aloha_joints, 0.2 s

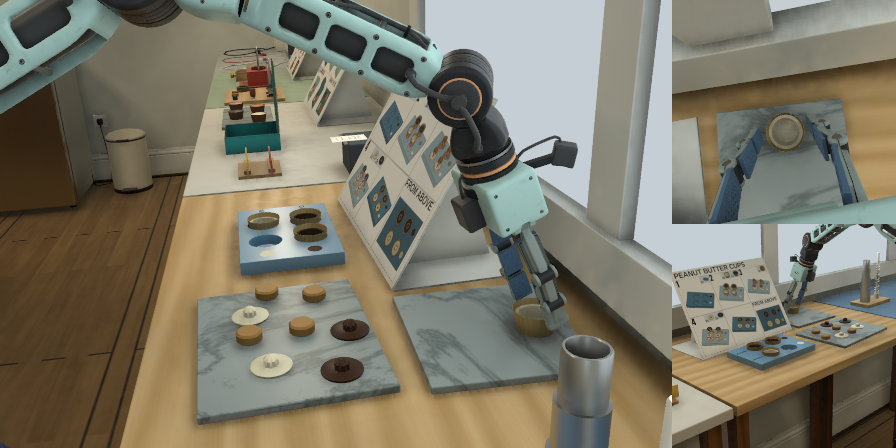R joints 16 56 -21 64 30 44 -29, 696 -312 54, 35 -9 -93, -25 -97 0, 69. Torso joints 321. Camera 149 -833 436, 44 82 -36, 87 -49 -5
[0.277, 0.972, -0.365, 1.119, 0.531, 0.772, -0.506, 0.50, 0.321]

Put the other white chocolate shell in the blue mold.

[0.275, 0.970, -0.364, 1.123, 0.528, 0.763, -0.514, 0.39, 0.321]
